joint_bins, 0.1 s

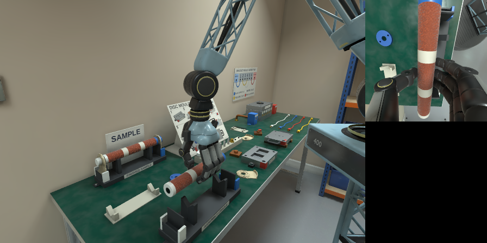R joints 37 29 29 133 -34 25 -120, 514 -91 144, 0 0 -100, -77 64 0, 33, tips 0 -30 175, 30 27 178, 0 27 178, -30 27 178. Torso joints 547. Base. Camera 542 486 482, 4 -96 -28, -100 -4 0

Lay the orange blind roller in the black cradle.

123 129 124 131 124 123 134 32 128 128 128 128 128 128 128 128 128 128 128 128 128 128 128 128
